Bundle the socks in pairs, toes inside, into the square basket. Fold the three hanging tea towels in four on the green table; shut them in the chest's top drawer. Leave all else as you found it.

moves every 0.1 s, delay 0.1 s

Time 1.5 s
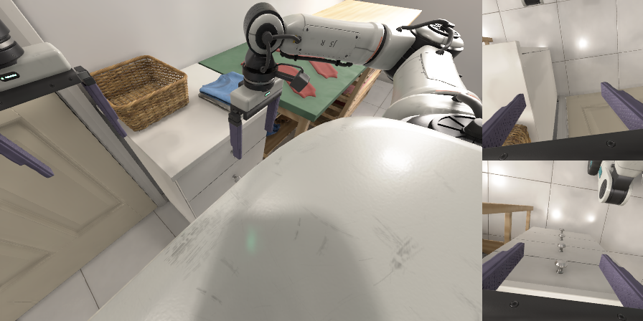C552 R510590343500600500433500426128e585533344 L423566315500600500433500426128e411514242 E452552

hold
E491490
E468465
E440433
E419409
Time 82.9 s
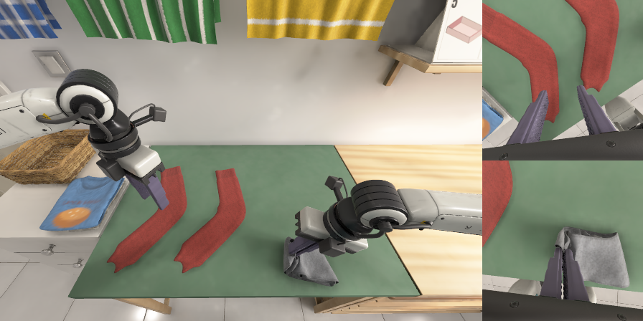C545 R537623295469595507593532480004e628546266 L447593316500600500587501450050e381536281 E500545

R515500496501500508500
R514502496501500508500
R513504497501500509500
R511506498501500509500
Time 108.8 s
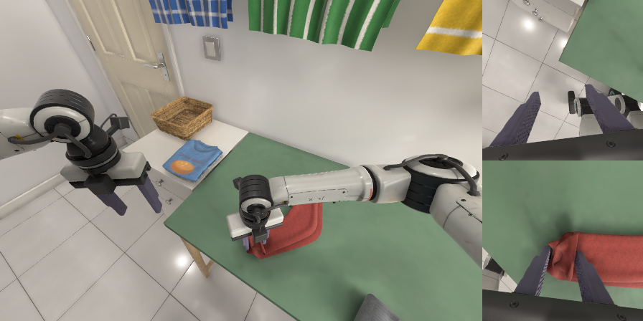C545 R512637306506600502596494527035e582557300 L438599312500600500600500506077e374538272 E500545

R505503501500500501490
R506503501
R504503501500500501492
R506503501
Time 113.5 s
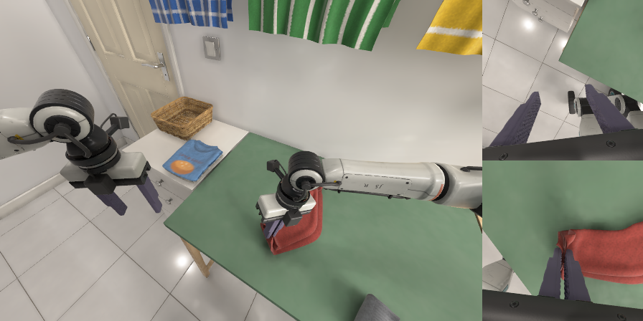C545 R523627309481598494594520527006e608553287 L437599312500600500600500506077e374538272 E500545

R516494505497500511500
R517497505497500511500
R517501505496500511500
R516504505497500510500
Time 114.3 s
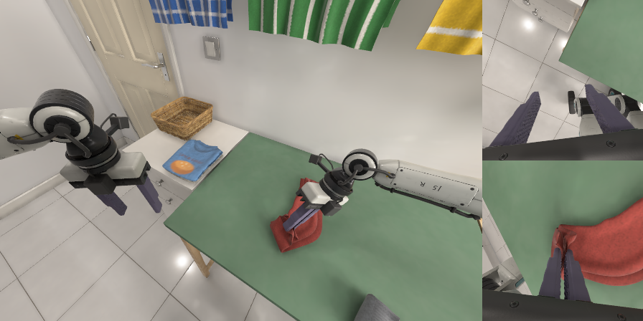C545 R537628313452586486583550522006e622555271 L437599312500600500600500506077e374538272 E500545

R509511503499500505500
R506509502499500503500
R503507501499500502500
R501504500
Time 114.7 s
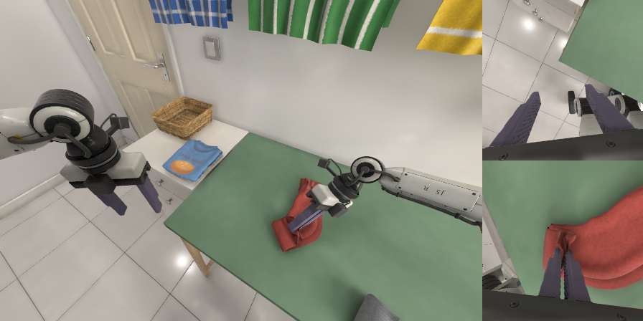C545 R540632314446583484580556522006e623557269 L437599312500600500600500506077e374538272 E500545

R500501500
R500500500
hold
R500500500500500500510
R502501500501500498505
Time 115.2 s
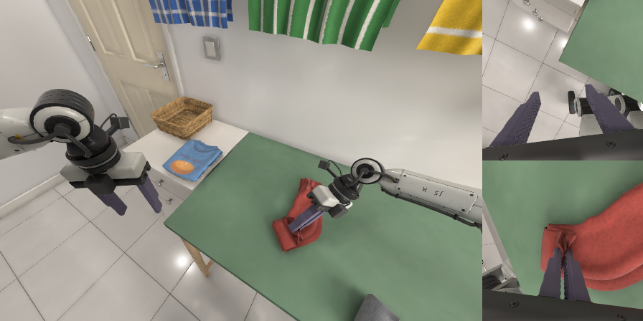C545 R541633314446582484580557521006e623557269 L437599312500600500600500506077e374538272 E500545

R505501501502499495515
R506501502502499493500
R505501502502500493516
R505501502502500493500
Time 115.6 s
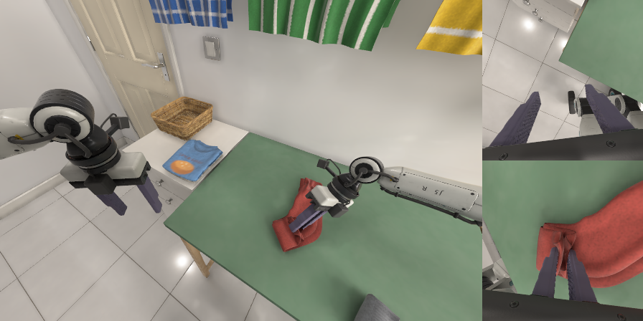C545 R543633314454587486584549524030e623555270 L437599312500600500600500506077e374538272 E500545

R507501502503500493500
R508501502503500492500
R509500503503500491500
R509500503503500491500
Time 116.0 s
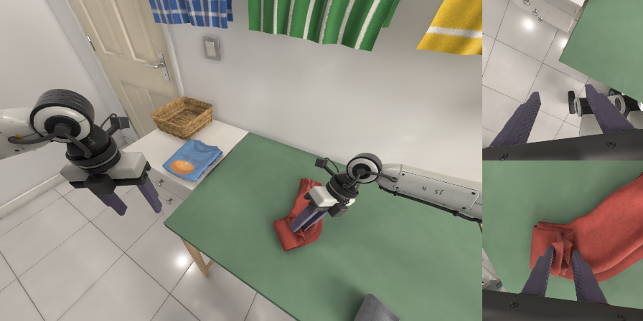C545 R546633316465593490589537525032e622554271 L437599312500600500600500506077e374538272 E500545

R509500502503500491500
R509499503503500491500
R509498503502500491503
R506490502502500491500e496490509
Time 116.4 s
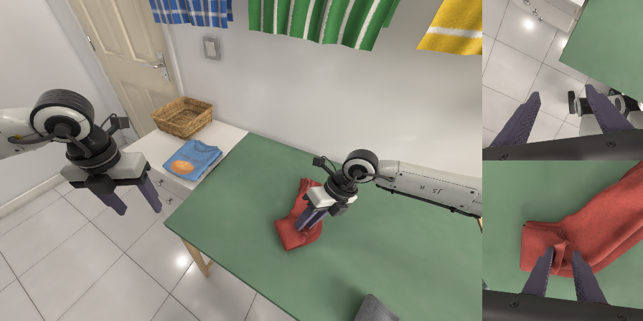C545 R550633317478597494594523526032e621552273 L437599312500600500600500506077e374538272 E500545

R501481500502500492506
R500477500502500492500
R498478499502500492506
R487485496502499494500
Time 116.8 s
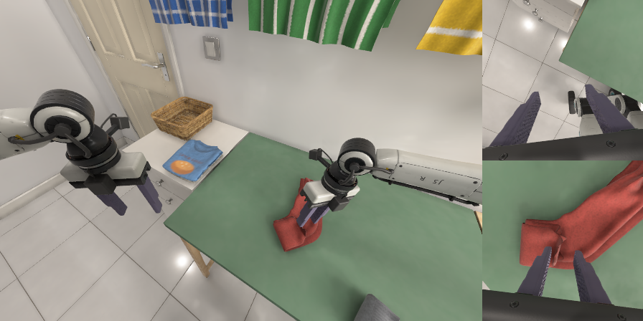C545 R550624317490599497596510527044e619547278 L437599312500600500600500506077e374538272 E500545

R475493493501500496506
R470496491500500496500
R470496491501500496506
R470496491501500497500
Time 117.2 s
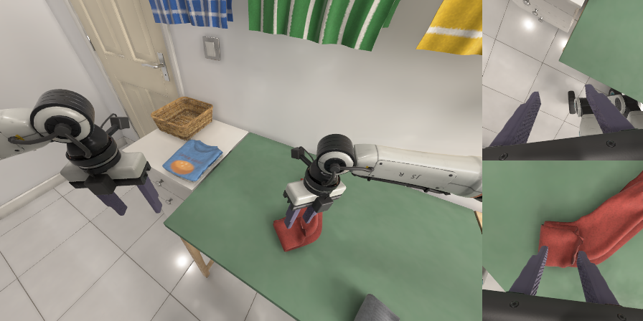C545 R538621313497600499596503527056e610548287 L437599312500600500600500506077e374538272 E500545

R472497492501500497500
R483499495
R494500498
hold
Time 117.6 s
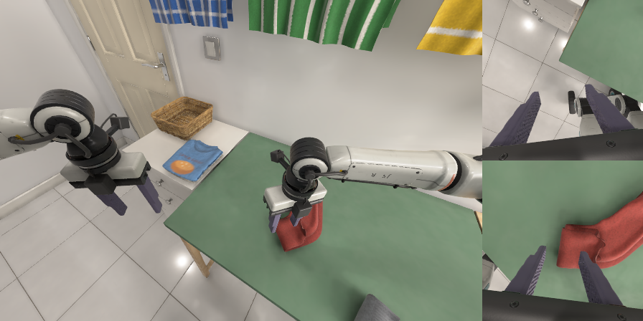C545 R530620311500600500596500527056e603549292 L437599312500600500600500506077e374538272 E500545

hold
R503510500501500497500
R506519500501500494500
R507523500501500494500
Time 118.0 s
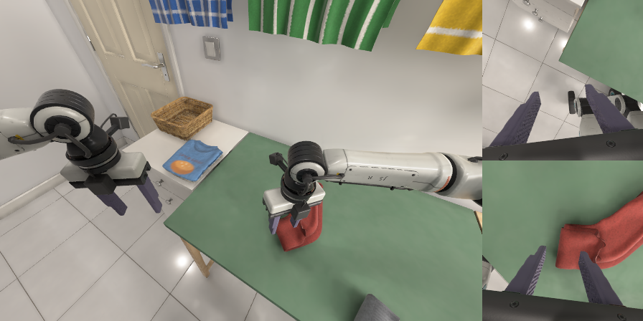C545 R532625311504600501596496527056e602550293 L437599312500600500600500506077e374538272 E500545

R506522500502500494500
R503517499
R501512499
R500510500
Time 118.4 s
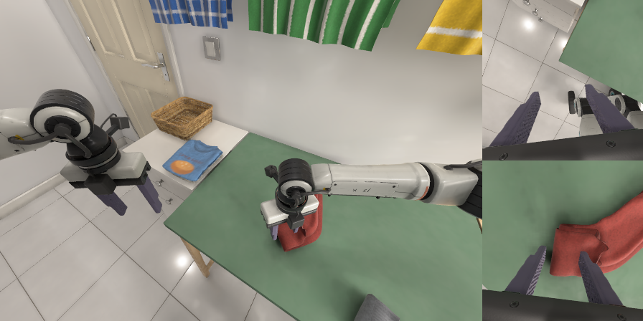C545 R533633311510600502596490527056e599554293 L437599312500600500600500506077e374538272 E500545

R500510500
R500506500
hold
hold
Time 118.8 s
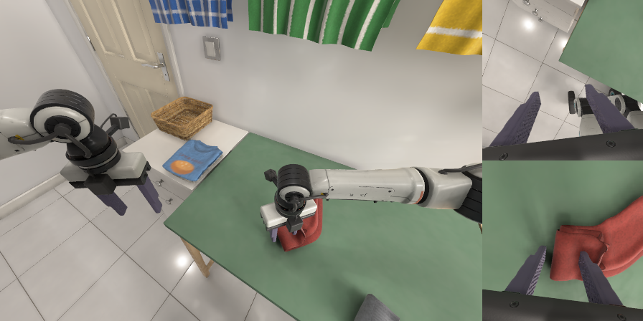C545 R533635311509600502596490527056e599555293 L437599312500600500600500506077e374538272 E500545

R500500500
R500501500
R500503500
R501504500
R501504500
R500504500
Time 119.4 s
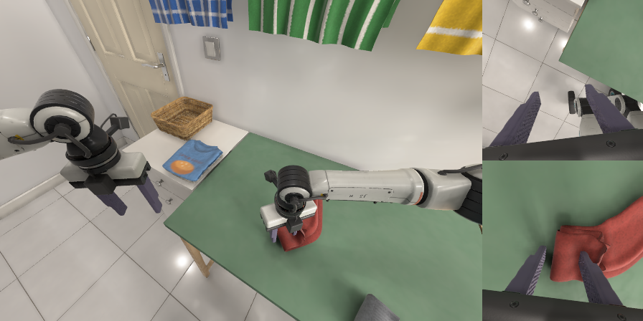C545 R533636311509600503596490527056e599556293 L437599312500600500600500506077e374538272 E500545

hold
R501502500
hold
R501503500
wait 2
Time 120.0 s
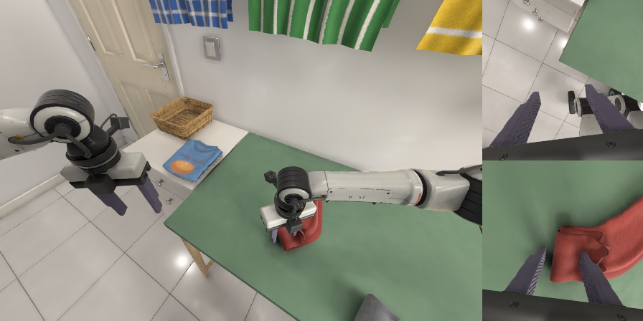C545 R533637311510599503596490527056e599556293 L437599312500600500600500506077e374538272 E500545

R501503500500500500493
R501503500500501500500
R503503501500501500486
R504503501
R504503501500500500479
R501503500
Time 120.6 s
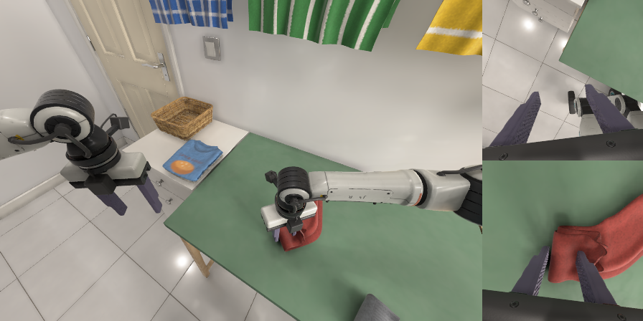C545 R535637312511599503596489526036e599556293 L437599312500600500600500506077e374538272 E500545

R500504499499500501492
R501503500
R501503499499500501492
R501504499
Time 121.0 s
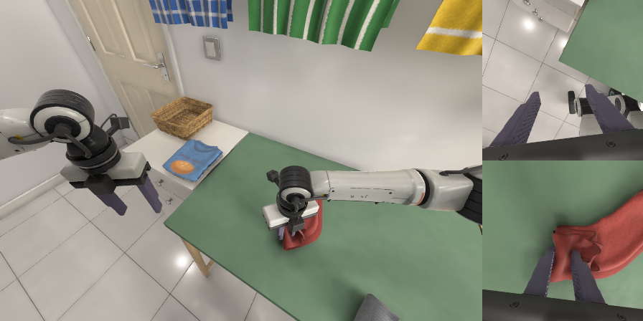C545 R536637312511599503596488526022e600555292 L437599312500600500600500506077e374538272 E500545

R501504499499500501492
R502503500
R501503499500499501494
R502503500
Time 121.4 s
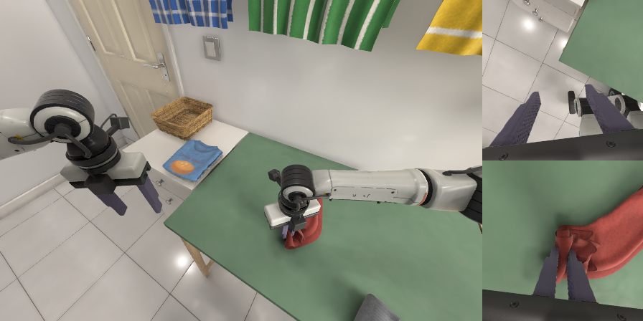C545 R537636312511599503596489526010e601555292 L437599312500600500600500506077e374538272 E500545

R503503500499500501495
R503503500499501500495
R503503500
R503503500
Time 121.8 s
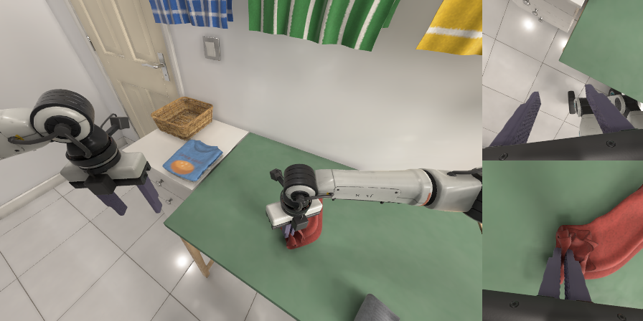C545 R537636312511599503596489526007e602555292 L437599312500600500600500506077e374538272 E500545

hold
hold
hold
hold
R502495501499495503500
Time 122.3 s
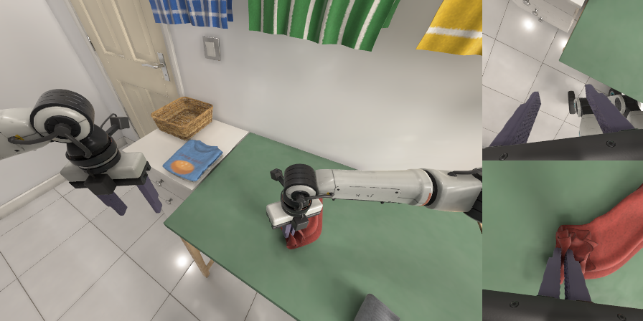C545 R538636312510599503596489526007e602555291 L437599312500600500600500506077e374538272 E500545

R504490502498491505500
R505487503498490506500
R505486505498490506500
R505485507497490506500
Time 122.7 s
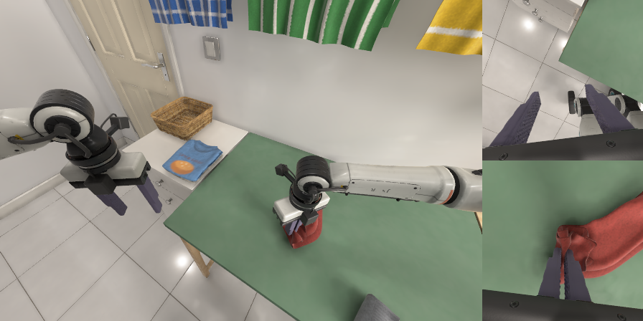C545 R540631314502600501592498540007e608551288 L437599312500600500600500506077e374538272 E500545

R507486509497490505500
R509487511497490505500
R510488511497490505500
R511490512497490505500
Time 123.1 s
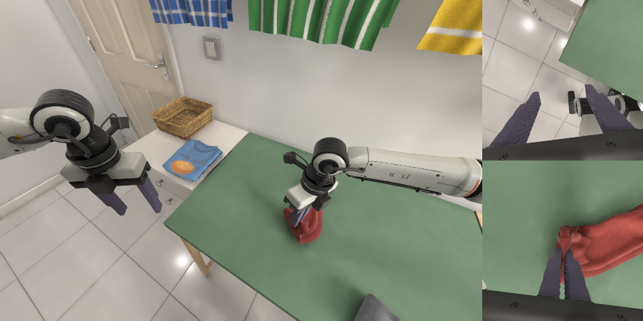C545 R543625318494600496584507553007e613548285 L437599312500600500600500506077e374538272 E500545

R511491513496490505500
R512493514496491505500
R513494515497491505500
R513496514496490505500
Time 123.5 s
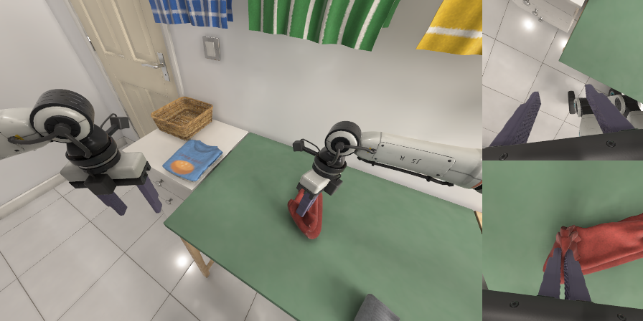C545 R549622324487599489575517564007e614547283 L437599312500600500600500506077e374538271 E500545

R513498514496490504500
R512501514496490504500
R512503513496490504500
R511504512496490503500
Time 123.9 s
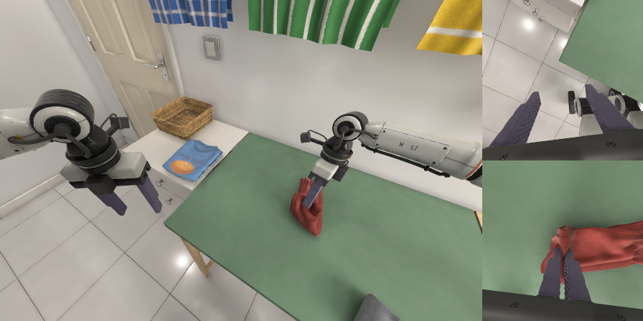C545 R555622330483596480563526573007e612548285 L437599312500600500600500506077e374538272 E500545

R510505512496490503500
R509508511495490503500
R508510509495490503500
R507511507495490503500
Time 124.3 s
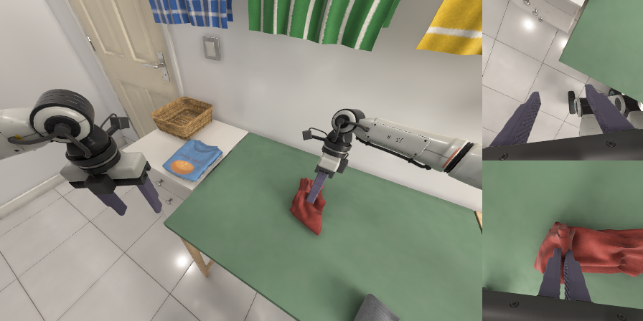C545 R559625335481594470550535579007e606550290 L437599312500600500600500506077e374538271 E500545

R506512506496490503500
R504513504496490502500
R502512502495491502500
R501508501497494501500
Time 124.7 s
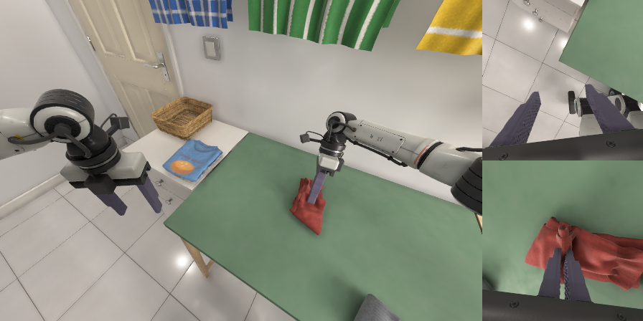C545 R561630337482590460536544583007e597553295 L437599312500600500600500506077e374538272 E500545

hold
hold
hold
hold
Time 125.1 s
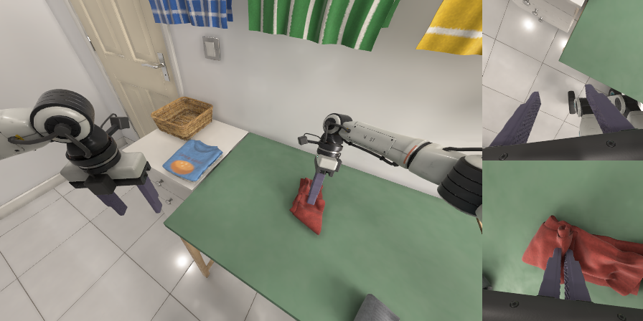C545 R561631337483590459534544583007e596553295 L437599312500600500600500506077e374538272 E500545

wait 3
R496501502
R494502504500500500504
R496502505502500500500
R500501506504500499515
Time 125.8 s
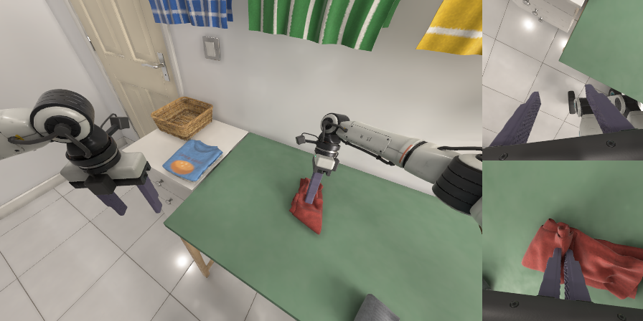C545 R559631338484590461535543584007e595553296 L437599312500600500600500506077e374538271 E500545

R502500506504500498500
R503501506504500498525
R502501505504500499500
R503500505505500499500
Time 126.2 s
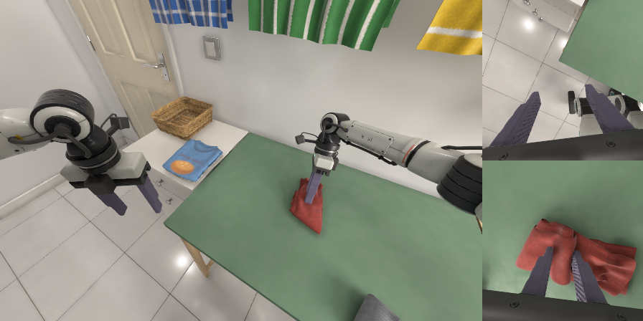C545 R560632341486593466536537586032e596553295 L437599312500600500600500506077e374538271 E500545

R503500507506500498500
R503500507507500497500
R503499507507500496500
R503498506507500497500
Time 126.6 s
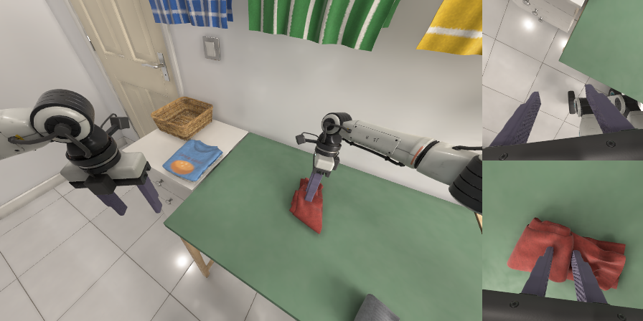C545 R561632344490597476537526589032e600551294 L437599312500600500600500506077e374538272 E500545

R503499507508500497500
R503498507508500497503
R502491504506500498500
R501484503505500498507
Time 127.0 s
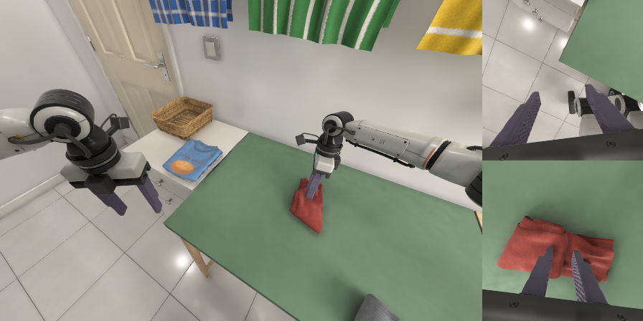C545 R562630346494599487538514591032e604549292 L437599312500600500600500506077e374538271 E500545

R501481502504501498500
R501481503504500499513
R505483508504499499500
R508486513504499498507
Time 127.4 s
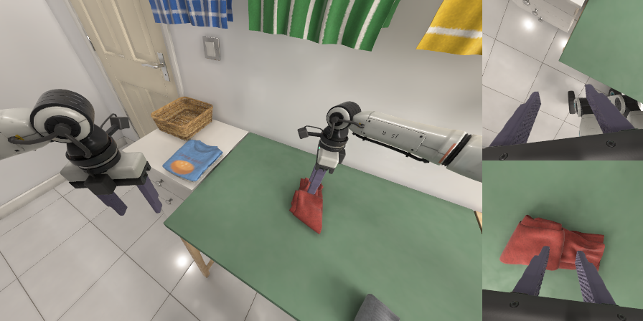C545 R564621348497600494538507592045e607545290 L437599312500600500600500506077e374538272 E500545

R510488516505499498500
R509488515505499498500
R506493509
R502498503501500499500
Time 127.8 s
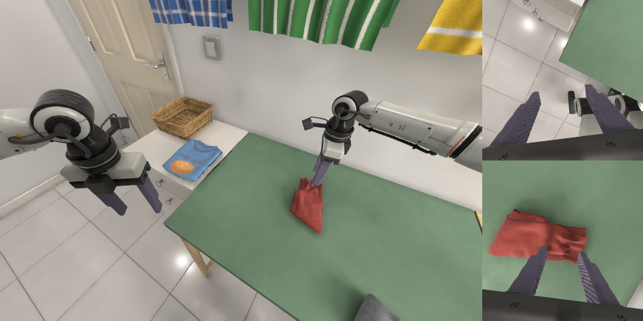C545 R567617354500600500537500593052e607543291 L437599312500600500600500506077e374538272 E500545

hold
hold
R504511507498500501497
R508522514496500502494
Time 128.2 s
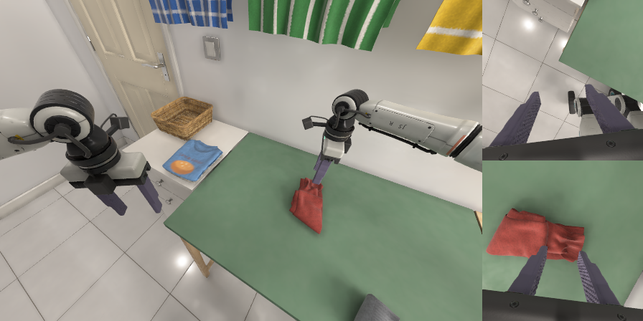C545 R568619356499600499537501593052e606544292 L437599312500600501600500506077e374538272 E500545

R508526516496500502500
R508524515497500501500
R505519509
R502515503500500500500
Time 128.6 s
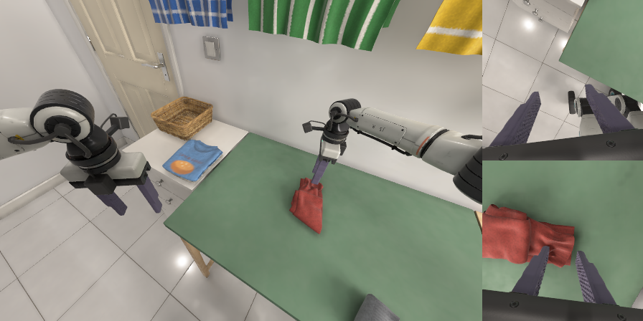C545 R571629361497600493537507593046e597549296 L437599312500600500600500506077e374538271 E500545

R500512501
R500512500
R500512500
R500511500
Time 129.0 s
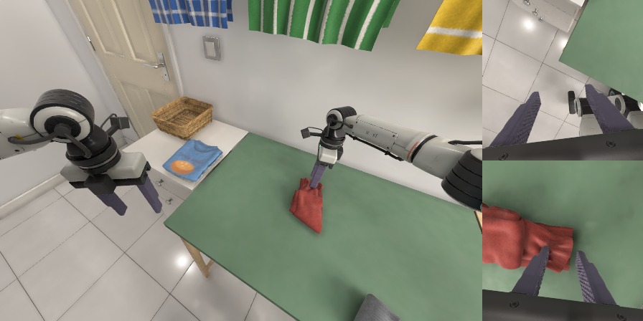C545 R571634361497600494537507593046e596551296 L437599312500600500600500506077e374538272 E500545

R500507500
hold
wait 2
R500501500
R500502500
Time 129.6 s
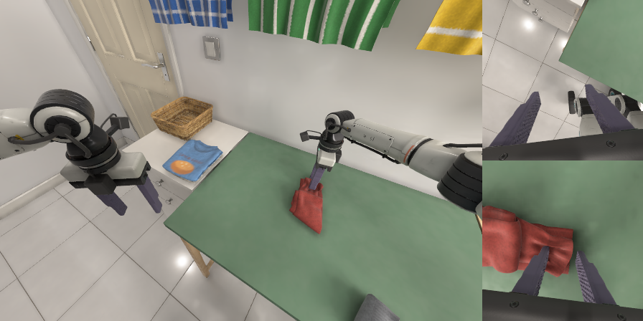C545 R571636361497600494537507593046e596552296 L437599312500600500600500506077e374538272 E500545

R500504500
R500504500
R500503499
R500503499
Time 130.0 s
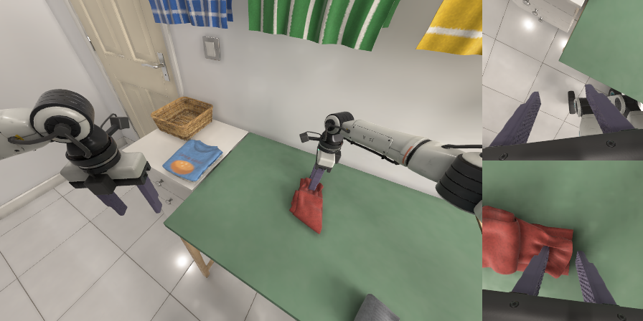C545 R571637361497600494537507593046e595553296 L437599312500600500600500506077e374538272 E500545

hold
R500504500
hold
hold
R500504499500500500493
